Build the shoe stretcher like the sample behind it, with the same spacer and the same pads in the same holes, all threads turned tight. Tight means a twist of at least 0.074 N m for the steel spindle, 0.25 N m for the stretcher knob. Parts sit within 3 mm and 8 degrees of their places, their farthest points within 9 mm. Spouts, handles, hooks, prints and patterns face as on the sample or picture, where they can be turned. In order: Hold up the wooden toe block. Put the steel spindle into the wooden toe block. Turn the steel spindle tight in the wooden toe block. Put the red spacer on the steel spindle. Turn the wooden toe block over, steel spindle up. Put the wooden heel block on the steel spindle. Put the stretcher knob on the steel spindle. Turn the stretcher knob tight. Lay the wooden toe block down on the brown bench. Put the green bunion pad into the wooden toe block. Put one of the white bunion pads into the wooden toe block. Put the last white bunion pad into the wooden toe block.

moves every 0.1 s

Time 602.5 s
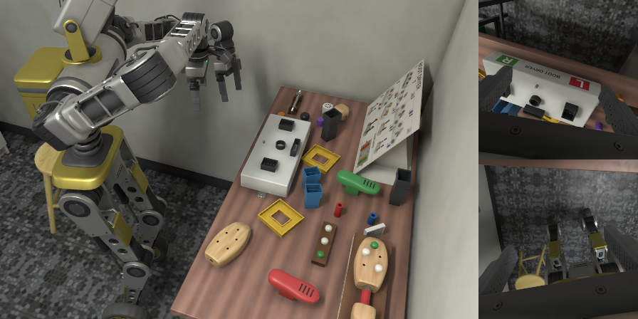C545 R472676497499600500496500400110e459613426 L492713551515594470535523591110e430683610

B500500566
L500500499 B500500559
B500500550
B500500539
R500500499 B500500528
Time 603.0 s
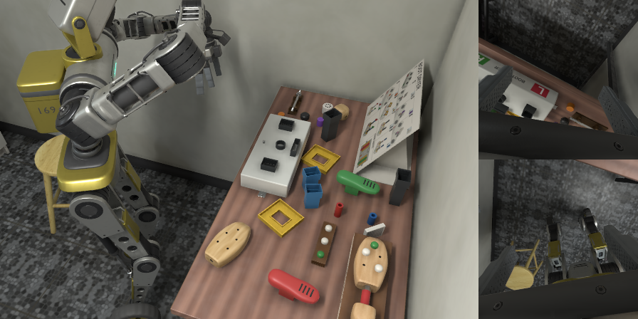C545 R470676514499600500517500401110e471613443 L478714572521594474515523596110e404683616

L501500499 B500500515
R501500499500501500500 B502500505
L501500499 B511500499
B523500498
B536500499
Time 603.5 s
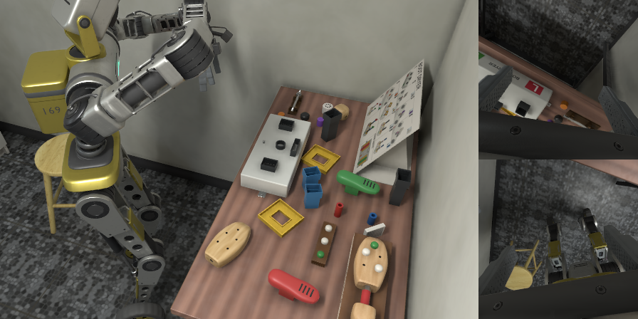C545 R473676517500600500518500402110e477613446 L480713575522594475513523596110e406684617

B547500499
R501500500 B555500499
B560500498
B562500498
B562500498
